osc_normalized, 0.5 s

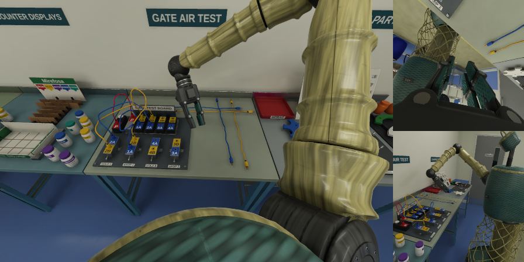R 526 -276 229, -71 6 -71, -8 -100 -1, 28. Base. Head -30 46. Camera 120 -41 670, 60 -35 -72, -50 -87 0

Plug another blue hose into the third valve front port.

[-0.385, -0.511, -0.377, 0.063, 0.337, -0.295, 0.50, 0.000, 0.000, 0.000, 0.000, 0.000]
